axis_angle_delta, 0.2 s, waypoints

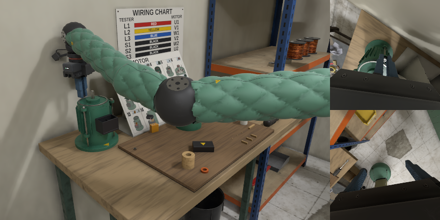R 686 -276 1133, 0 0 -100, 0 -100 0, 110. L 689 979 974, 0 0 -100, 73 -68 0, 9. Base. Camera -301 958 1296, 89 -27 -38, -29 -96 0

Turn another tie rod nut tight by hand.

right position: 0.0 0.0 0.0
left position: 0.1 -0.2 0.0; rotation: 0.00 0.00 -1.00 29.5; gripper: 0.7
base: 0.0 0.0 0.0
